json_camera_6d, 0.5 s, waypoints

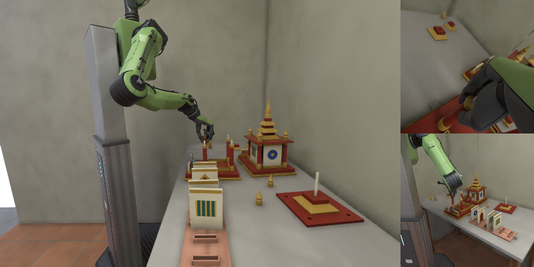R 23 31 917, 4 97 23, 88 -14 45, 10, tips 15 34 124, 23 59 126, 6 59 124, -10 36 63. Base. Camera 354, -3 -98 -19
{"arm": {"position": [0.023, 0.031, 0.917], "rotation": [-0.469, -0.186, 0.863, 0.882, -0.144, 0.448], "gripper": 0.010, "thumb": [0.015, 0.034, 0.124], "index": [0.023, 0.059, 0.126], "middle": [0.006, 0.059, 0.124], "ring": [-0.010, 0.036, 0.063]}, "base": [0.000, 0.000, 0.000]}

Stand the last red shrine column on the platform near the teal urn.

{"arm": {"position": [0.023, 0.039, 0.919], "rotation": [-0.469, -0.184, 0.864, 0.882, -0.145, 0.448], "gripper": 0.000, "thumb": [0.017, 0.048, 0.119], "index": [0.022, 0.051, 0.123], "middle": [0.005, 0.053, 0.122], "ring": [-0.010, 0.036, 0.063]}, "base": [0.000, 0.000, 0.000]}
